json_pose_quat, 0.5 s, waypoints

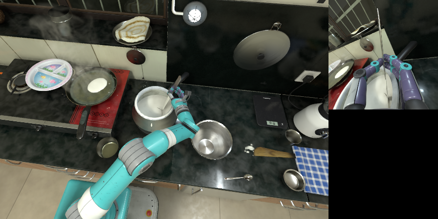R 613 -242 241, 93 36 -11, 29 -88 -38, 0, tips 0 -5 121, 10 4 122, -10 5 122. Camera 109 -258 895, 51 6 -86, 13 -99 1
{"arm": {"position": [0.613, -0.242, 0.241], "rotation": [0.248, -0.745, 0.011, -0.618], "gripper": 0.000, "thumb": [0.000, -0.005, 0.121], "index": [0.010, 0.004, 0.122], "middle": [-0.010, 0.005, 0.122]}}

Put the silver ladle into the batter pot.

{"arm": {"position": [0.616, -0.248, 0.230], "rotation": [0.264, -0.747, 0.026, -0.610], "gripper": 0.008, "thumb": [0.000, -0.015, 0.122], "index": [0.010, 0.014, 0.123], "middle": [-0.010, 0.015, 0.123]}}
